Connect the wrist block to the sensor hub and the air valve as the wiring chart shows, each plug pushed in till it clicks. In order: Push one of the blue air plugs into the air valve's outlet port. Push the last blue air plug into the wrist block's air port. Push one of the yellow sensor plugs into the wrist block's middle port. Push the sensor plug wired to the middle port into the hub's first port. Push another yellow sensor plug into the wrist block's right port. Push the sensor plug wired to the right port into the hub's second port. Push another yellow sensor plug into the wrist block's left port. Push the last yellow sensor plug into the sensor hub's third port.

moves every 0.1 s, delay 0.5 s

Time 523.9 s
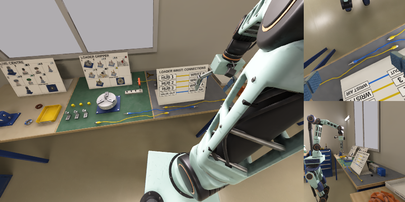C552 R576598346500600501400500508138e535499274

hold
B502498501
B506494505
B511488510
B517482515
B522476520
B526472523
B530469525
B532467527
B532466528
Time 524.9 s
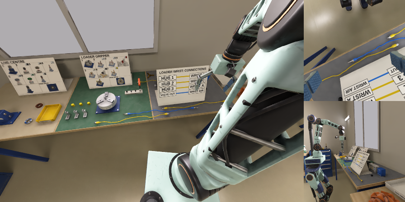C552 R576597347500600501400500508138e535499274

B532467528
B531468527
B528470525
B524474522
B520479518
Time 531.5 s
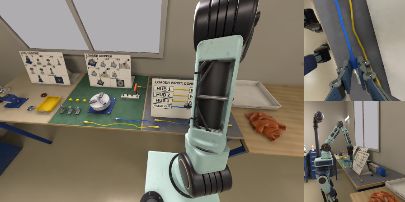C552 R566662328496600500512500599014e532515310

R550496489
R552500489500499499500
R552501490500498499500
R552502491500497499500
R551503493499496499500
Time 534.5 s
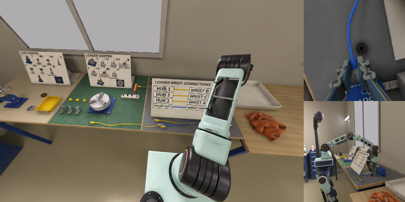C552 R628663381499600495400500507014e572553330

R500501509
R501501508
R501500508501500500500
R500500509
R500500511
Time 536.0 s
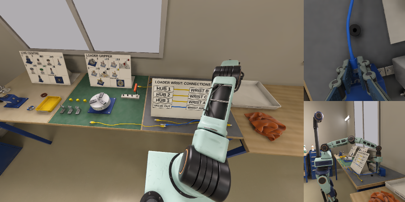C552 R628664395499600495400500507014e575567335

R501498511503500499500
hold
hold
R500498505
R500498499502500499500
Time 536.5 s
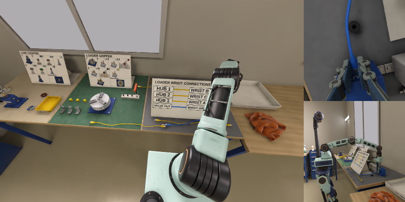C552 R629664395499600495400499507014e576568335

R500498498
hold
hold
hold
R500498500
R500498501500500500522
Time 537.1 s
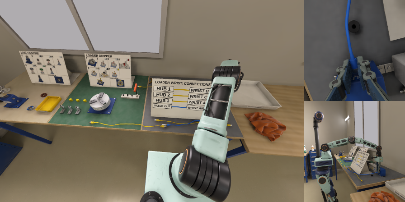C552 R628664394500600496400500508014e574565334

hold
hold
hold
R500499499
R500490496500499500500
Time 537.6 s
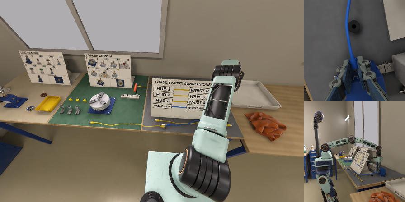C552 R628664395500600496400500508014e575566334

R499481491500497500500e492479497
R498474479501494500500e488462493
R495474466501491500500
R493475457501488501500
R488480454501485501500
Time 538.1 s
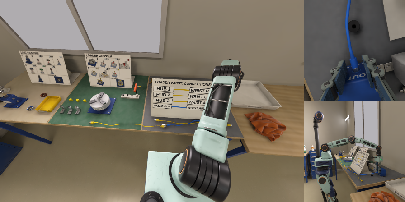C552 R628663394500600496400500508036e574564333

R483484453500484501500
R477487454500483501500
R470491458500483501500
R465495462499482500500
R459498468499482500500
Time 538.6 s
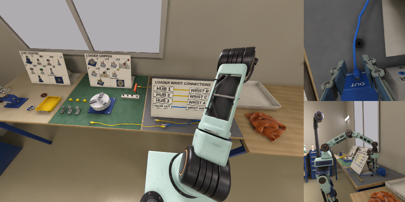C552 R626650378500600499400500491036e567538324

R455500473499482501500
R454502477499482501500
R452504481499482501500
R452505484499482501500
R453506486499482501500
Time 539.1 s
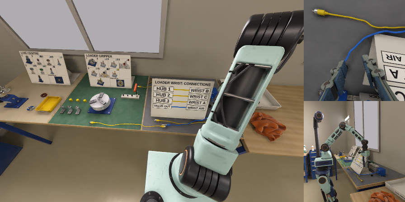C552 R610645355501600501409501458036e558517308

R455508488499483501500
R456509489499483501500
R457508491500482501500
R458508492500482500500e485497497
R458509492500482500500e484499500
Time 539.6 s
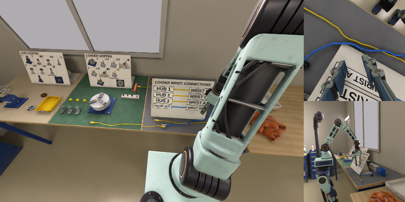C552 R584646344501600501429501429036e549508298

R457510492499482501500
R455511491499482501500
R454511490500482501500
R456510491500483501500
R461509492500485501500
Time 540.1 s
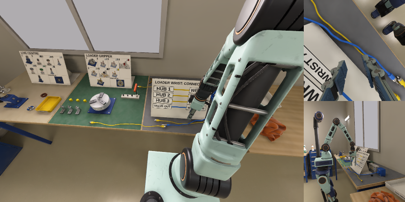C552 R560651338501600500457501410036e541506295

R470507494500489501500
R480504496500493500500
R490502499500496500500
hold
R501500500500500501500
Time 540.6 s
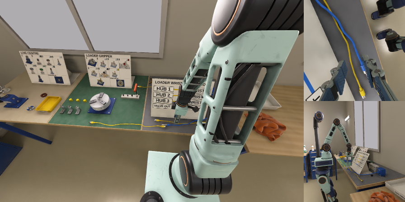C552 R535656333500600500490500401036e532507297

hold
hold
R500511501500501500491
R500522501500501500489
R500527502
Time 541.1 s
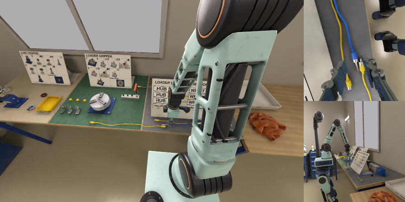C552 R528658332501600500500500400036e530507298

R500527501
R500521500
R500513500
R500506500
hold
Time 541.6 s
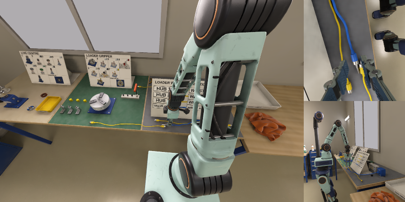C552 R528665332500600500499500400025e530512306

hold
R500500500500500500475
hold
hold
hold
